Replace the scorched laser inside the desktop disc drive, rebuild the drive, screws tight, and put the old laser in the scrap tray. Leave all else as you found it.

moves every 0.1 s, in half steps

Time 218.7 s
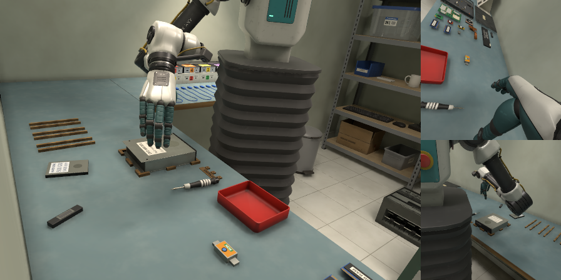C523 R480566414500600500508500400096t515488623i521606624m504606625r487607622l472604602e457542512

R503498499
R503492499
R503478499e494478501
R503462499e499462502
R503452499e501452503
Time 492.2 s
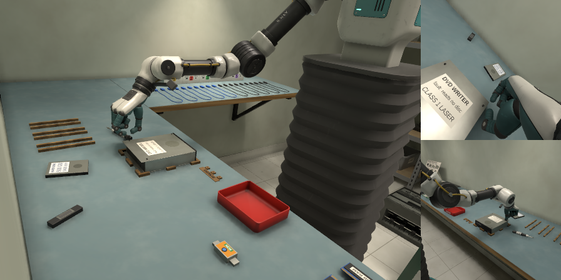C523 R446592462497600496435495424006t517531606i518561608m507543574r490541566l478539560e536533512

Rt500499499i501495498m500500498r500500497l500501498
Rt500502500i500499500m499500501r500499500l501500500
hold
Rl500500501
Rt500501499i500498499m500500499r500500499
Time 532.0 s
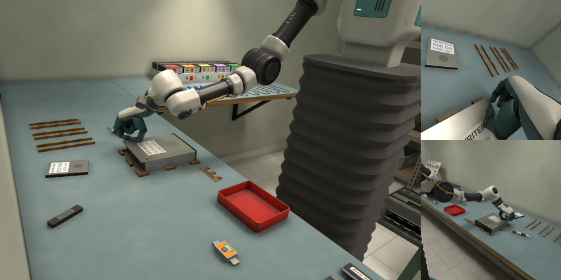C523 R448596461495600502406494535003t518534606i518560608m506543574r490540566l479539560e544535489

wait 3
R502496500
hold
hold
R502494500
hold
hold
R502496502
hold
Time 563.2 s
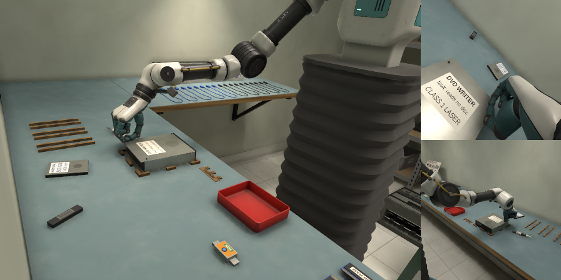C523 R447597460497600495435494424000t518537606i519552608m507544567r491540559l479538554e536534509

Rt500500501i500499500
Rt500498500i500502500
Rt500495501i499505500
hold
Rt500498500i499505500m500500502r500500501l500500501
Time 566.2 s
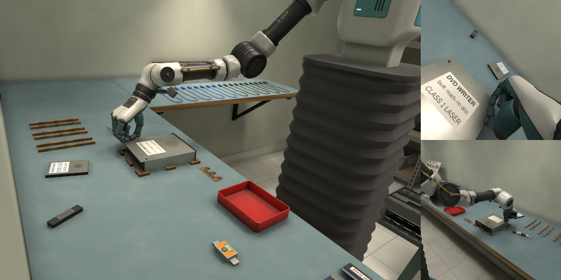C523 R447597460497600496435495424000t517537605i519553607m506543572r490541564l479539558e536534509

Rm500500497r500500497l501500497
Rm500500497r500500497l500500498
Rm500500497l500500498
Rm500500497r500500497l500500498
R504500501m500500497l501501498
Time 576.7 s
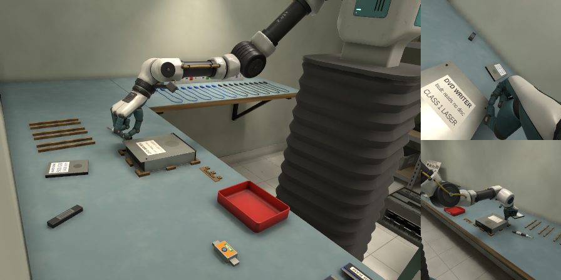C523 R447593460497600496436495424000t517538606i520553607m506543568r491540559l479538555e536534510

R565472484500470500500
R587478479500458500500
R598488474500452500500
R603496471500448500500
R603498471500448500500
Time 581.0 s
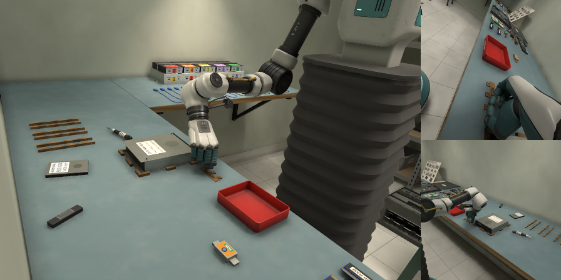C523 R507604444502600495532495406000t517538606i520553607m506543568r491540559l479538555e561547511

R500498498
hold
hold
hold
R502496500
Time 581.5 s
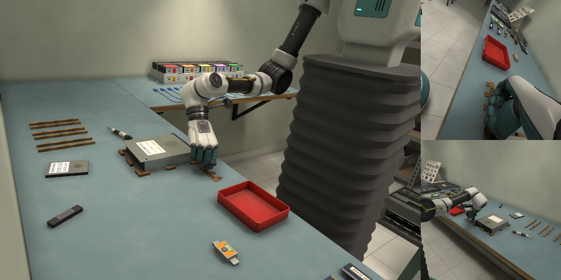C523 R507604444502600495532495406000t517538606i520553607m506543568r491540559l479538555e561547511

hold
R502496500
R504496501
hold
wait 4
R500498498
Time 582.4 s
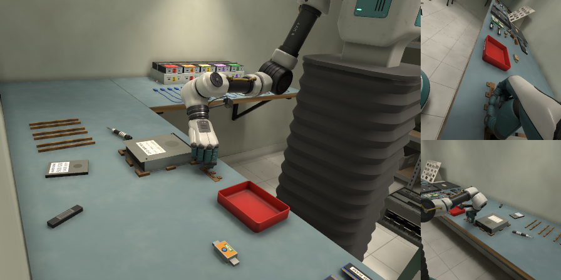C523 R507604444502600495532495406000t517538606i520553607m506543568r491540559l479538555e561547512

hold
R502498500
hold
R502498500
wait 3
R502498498
hold
hold
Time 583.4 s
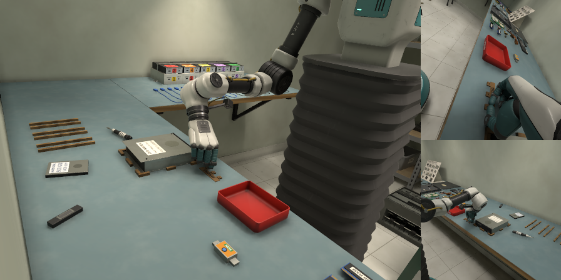C523 R507604444502600495532495406000t517538606i520553607m506543568r491540559l479538555e561547511

hold
R502498500
hold
hold
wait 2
R502498500
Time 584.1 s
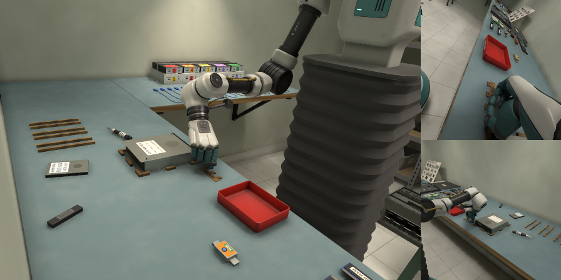C523 R507604444502600495532495406000t517538606i520553607m506543568r491540559l479538555e561547511

hold
hold
hold
R502500498
hold
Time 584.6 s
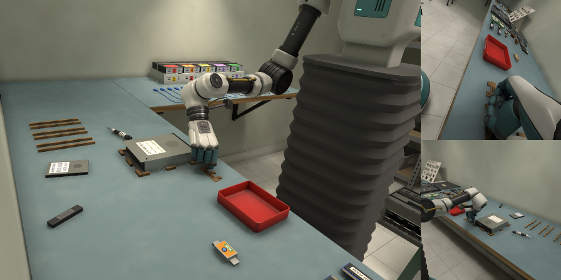C523 R507604444502600495532495406000t517538606i520553607m506543568r491540559l479538555e561547511

hold
hold
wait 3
R500498500
R500500500
hold
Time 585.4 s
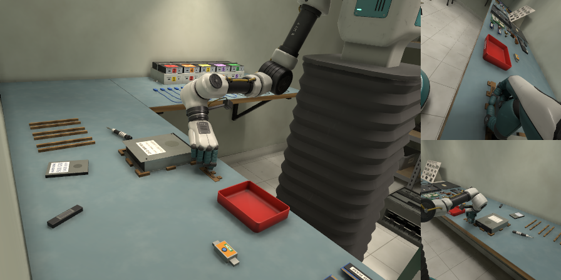C523 R507605444502600495532495406000t517538606i520553607m506543568r491540559l479538555e561547511

hold
hold
Rt500501499i500499499
Rt500501500i500499500
Rt500498500i500502500
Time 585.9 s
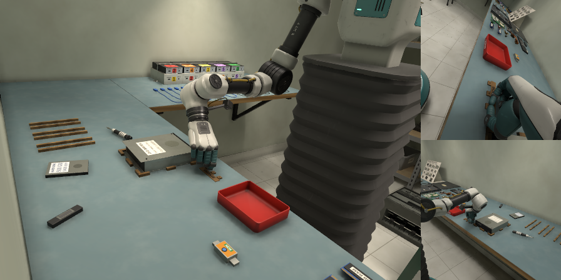C523 R507605444502600495532495406000t517538606i519553607m506543568r491540559l479538555e561547511

Rt500497500i500503500
Ri500504500
Rt500499500i499504500m500500503r500500502l500500502
Ri499503501m500500505r500500504
Rm500500505l501500502
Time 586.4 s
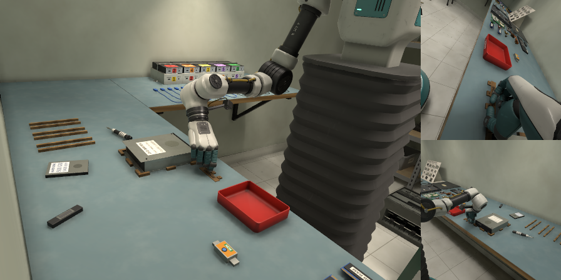C523 R507605444502600495532495406000t517535606i519558608m506543571r491540562l478538556e561547511

Rm500500502r499501503l501500502
Rt500500501m500500502r500500502
Rr500500502
R502490498r500500502l500501501
R502478498
R502474500l500501501
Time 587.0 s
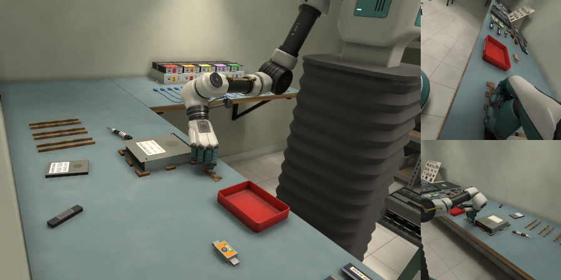C523 R507603444502600495532495406000t517535607i519559608m506543574r490540566l479539559e561547512

hold
R502494498500498500500
hold
hold
R498454498t500499500i499501500
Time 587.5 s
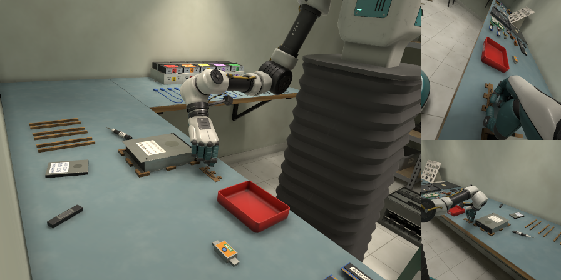C523 R507601444502600495533495406000t517535607i519559608m506543574r490541566l479539559e561547512

R490416497500504500500
R457430490500524500500i500501500
R420470482500546500500
R396492475500556500500
R393496472500558500500
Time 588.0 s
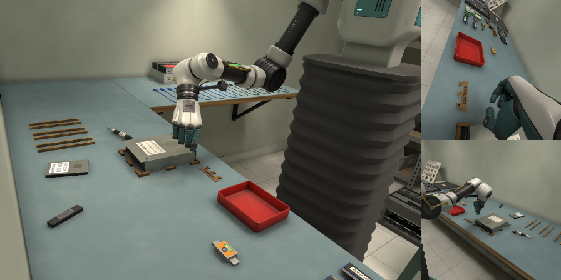C523 R493589441501600495507495400002t517534607i518560608m506543574r490541566l479539559e554544510

R391496472500558502500
R395500472500556502500
R404510476500552502500
R422520480500544502500
R457516488501526504500
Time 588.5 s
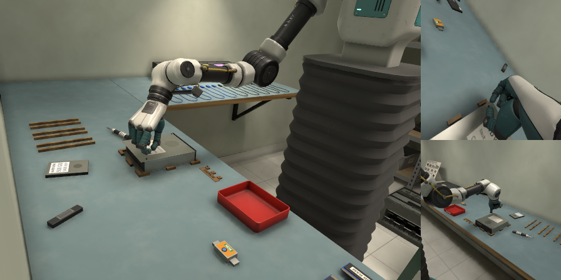C523 R466592434499600495461495408002t517534607i518560608m506543574r490541566l479539559e544538497

R486504496
R502498500500502502500
hold
hold
R506506497
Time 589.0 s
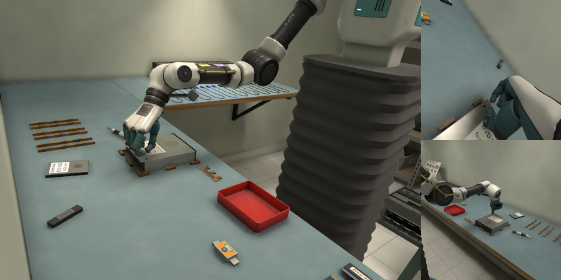C523 R464593434498600495457495410002t517534607i518560608m506543574r490541566l479539559e544537496

R509514493
R509514495
R504510499
hold
hold
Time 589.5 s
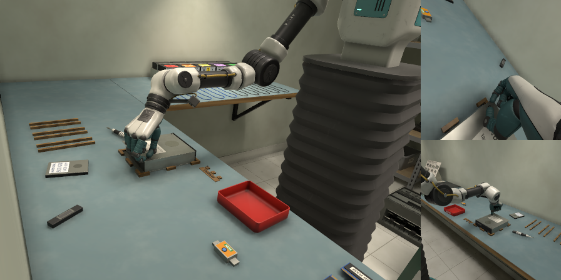C523 R465596433498600495457495410002t517534607i518560608m506543574r490541566l479539559e544537495

hold
hold
hold
R504496501
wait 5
R502498500
hold
hold
Rt500505500i500495500
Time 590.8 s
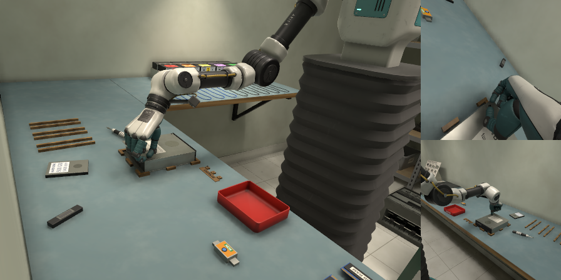C523 R465596433498600495457495410002t517535607i518560608m506543574r490541566l479539559e544537495

hold
Ri500495500
Ri501495500
Rt500498499i500498499
Rt501500497i501497497m500500497r500500497l500501498
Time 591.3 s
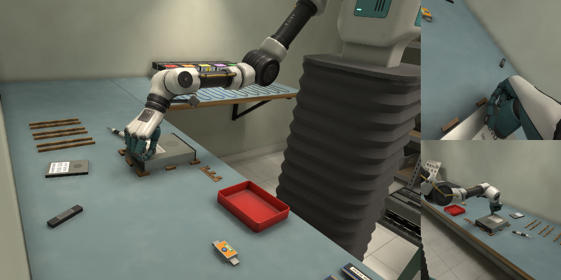C523 R465596433497600495457495410000t517538606i519553608m506543574r490541566l479539559e544537495

Rt501501498l501500497
R504498501t501504499i501496499m500500497r500500497l501500497
R504498501m500500497r500500497l501500498
R504500501t500503499m500500497r500500497l500500498
Rm500500497r500500497l500500498
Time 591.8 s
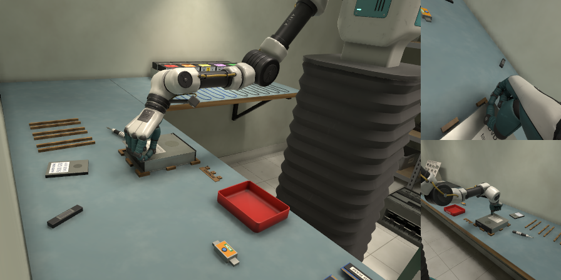C523 R465596433497600495457494410000t518538606i520553608m506543568r490540561l479539555e544537495

Rm500500497r500500497l500501498
Rr500501498
hold
Rt500504498i500497498m500501498r500501499l500501499
Rl501499500
Rl501499500
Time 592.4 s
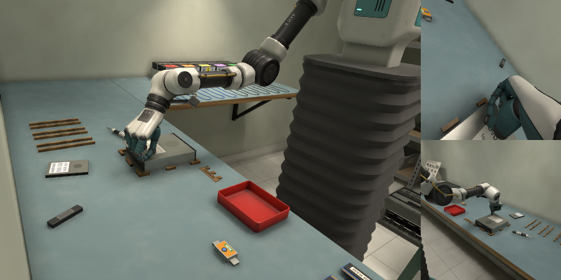C523 R465596433497600495457494410000t518538606i519553607m506544564r490541558l479540553e544537495

hold
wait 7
R502496500
R504496501
R502494500
R502494502
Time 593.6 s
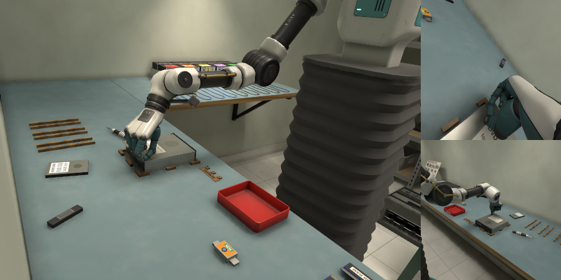C523 R465596433498600495457495410000t517538606i519553608m506544564r490541558l479540553e544537495

hold
Rl500499501
hold
R502494500
hold
R502488500l500499501
R502484500
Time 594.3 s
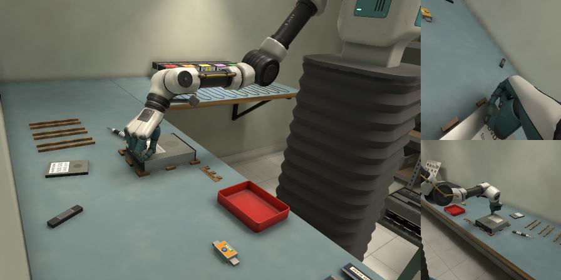C523 R465596433498600495457495410000t518539605i519552608m506544564r490541558l479538554e544537495

R502482500
R504484501
hold
hold
R502496498
R502496500t500497501i500503500m500499505r500499505l500501503
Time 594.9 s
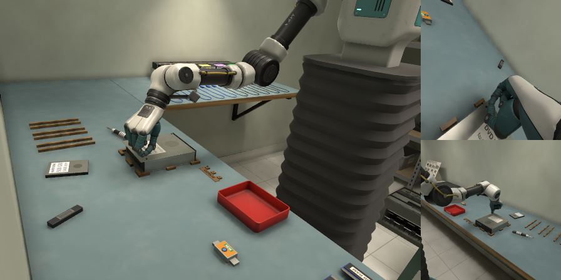C523 R465593434498600495457495410000t518540605i519552607m506544564r490542558l479538554e545537496

R504496501500520500500t500495502i499508501
R506496503500546500500
R508496501500562500500t500497501m500500502r499500502l501500502
R506496501500568502500m500500502r499500502
R506496499500570502500m500500502r500500502
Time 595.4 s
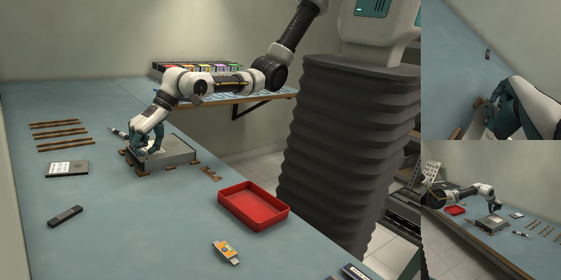C523 R465593434496600496425495434002t518535607i518560608m506543570r490540564l479538558e553541493

R504496499500568500500m500500502r500500502l500501501
R504496501502568500500m500500502
R504496501502568500500m500500502
R506496501502568502500m500500502
R504496501500568502500m500501502
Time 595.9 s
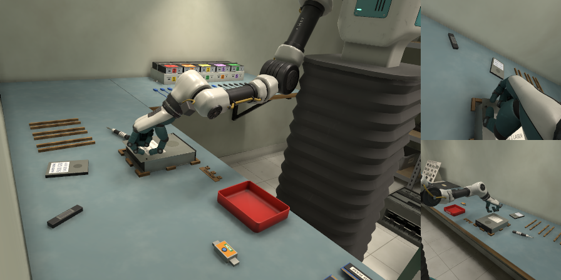C523 R466593434495600500401495490002t518534607i518560608m506543573r490540566l479539559e559541483

R504496501500568500500
R504494501500568500500
R504494501500548500500
R504496501500522500500
hold
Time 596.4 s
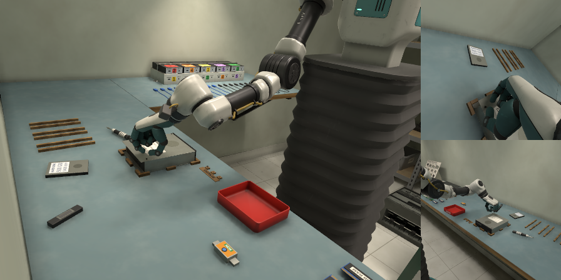C523 R466593435495600502407495535003t518534607i518560608m507544574r490540566l479539559e555535474

hold
R500504500
R498512498
R498512498
R500508498
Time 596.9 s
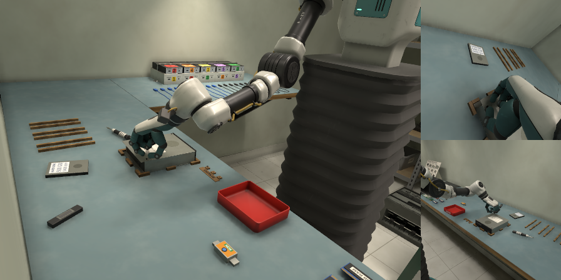C523 R466595434495600502407495535003t518534607i518560608m507544574r490540566l479539559e554534474

R502504500
hold
hold
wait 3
R502498498
hold
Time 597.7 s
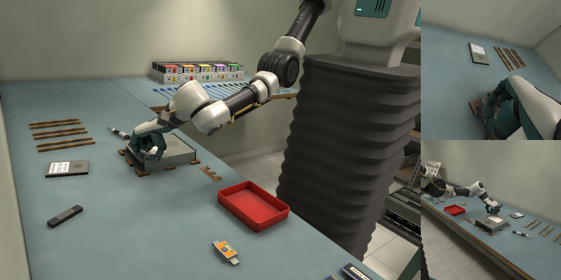C523 R466596434495600502407495535003t518534607i518560608m507544574r490540566l479539559e554534474

hold
hold
hold
hold
R502498500
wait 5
R502498500
hold
hold
Rt500504500i501495500
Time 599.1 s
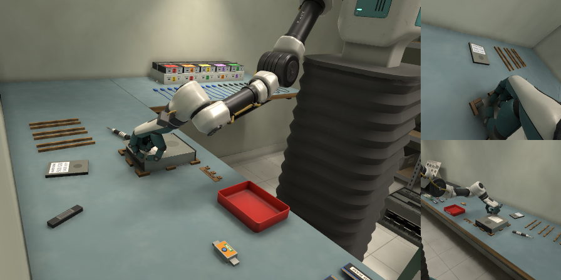C523 R466597434495600502407495535002t518535606i518560608m507544574r490540566l479539559e554533473

hold
Ri500495500
Rt500498500i500495500
Rt500500499i500499499
R502498500t501502498i501498498m500500497r500500497l500500497
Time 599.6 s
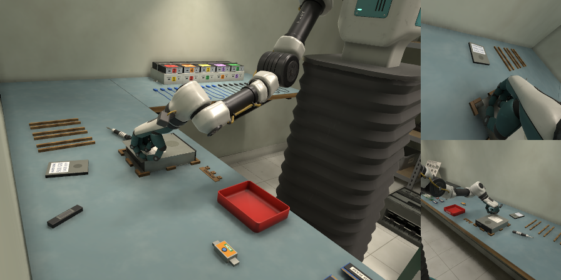C523 R466597434495600502407495535000t518536606i519553608m507544574r490540566l479539559e554533473

Rl501500497
Rt500504499i500497499m500500497r500500497
Rm500500497r500500497l501501498
R502498500m500500497l500500498
Rm500500497r500500497l500500498
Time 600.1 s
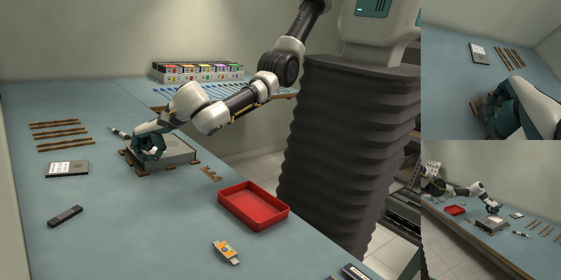C523 R466596434495600502407495535000t518537606i519552607m507544569r490540561l479540555e554533473

Rm500500497r500500497l500500498
Rm500500497l500501498
hold
Rm500501498r500501499l500501499
hold
hold
Rr500501499l501499500
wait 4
Rl501500501
hold
hold
hold
R502496500
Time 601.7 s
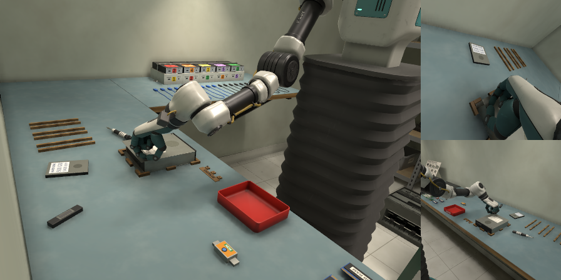C523 R466596434495600502407495535000t518537606i519552607m507545565r490542558l479540553e554533473

R502496500500496500500
R502496500500474500500
R502498500500452500500
R502498502500440500500
R502498502500438502500
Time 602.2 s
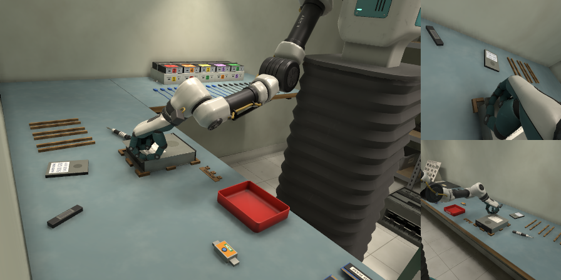C523 R465596434495600500400495501000t518538606i519553608m507545565r490542558l479540553e557538480

R502498500500438502500
R502498500500436500500l500499500
R500498500500436500500
R502498500500438500500
R502498498500436500500t500501499l500499501
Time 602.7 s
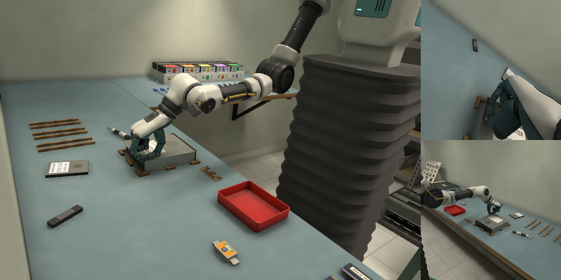C523 R465596434495600498415495447000t518538606i519553608m507545565r490542557l479539553e556542489

R502498498500436498500
R502498498500436498500
R502496498500436500500
R504496501500438500500
R504496501500436498500
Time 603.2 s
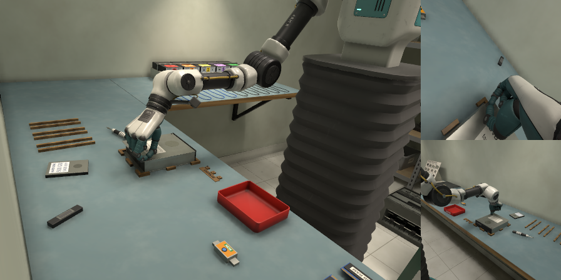C523 R465596433497600496457495410000t519538606i519553608m507545565r490542557l479538554e546538495

R504496501498436498500
R504496501498442498500
R504496501500462498500
hold
R504496502500498500500
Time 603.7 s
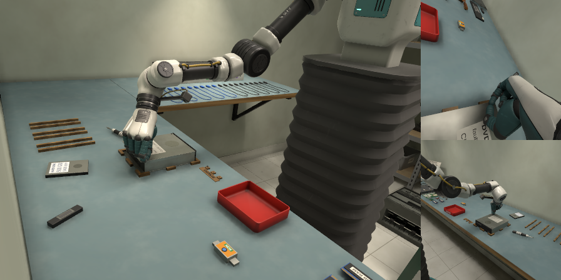C523 R465596433499600495490495401000t519538606i519553607m507545565r490542557l479538554e535530492

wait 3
R504494502
hold
R504492502
hold
hold
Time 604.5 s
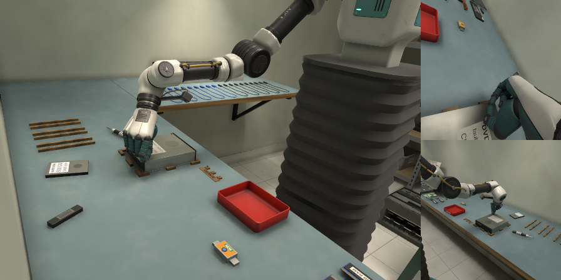C523 R465596433499600495490495401000t519538606i519553608m507545565r490542557l479538554e536530492

hold
R502494500
hold
R502496498
R502496498
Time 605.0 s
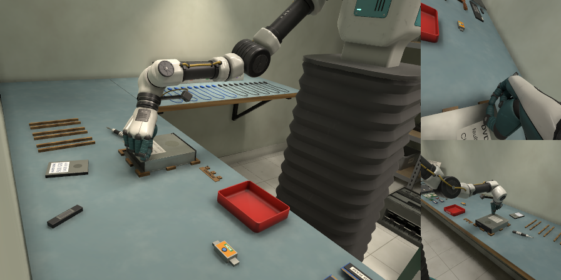C523 R465596433499600495490495401000t518537606i519552607m507545565r490542557l479538554e535530492

hold
hold
R504492501
R504490501
hold
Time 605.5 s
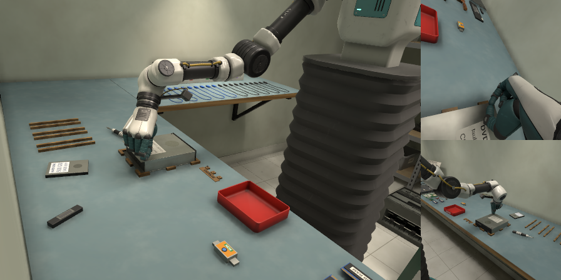C523 R465595433499600495490495401000t518537606i519552607m507545564r490542557l479538554e536530492

hold
hold
R502486498
R502480498
R502484500
